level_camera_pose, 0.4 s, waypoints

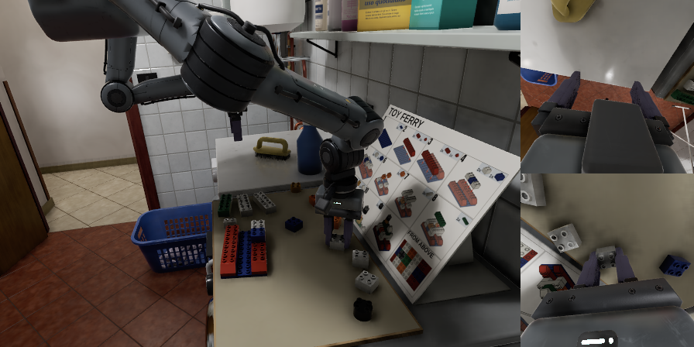R 146 446 617, 0 100 0, -92 0 39, 30. L -110 337 1136, 0 100 0, 17 0 -98, 94. Base. Camera 474, -3 40 91, 100 7 0
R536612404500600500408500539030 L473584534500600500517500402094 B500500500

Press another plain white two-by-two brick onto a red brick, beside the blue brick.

R533605404500600500407500537000
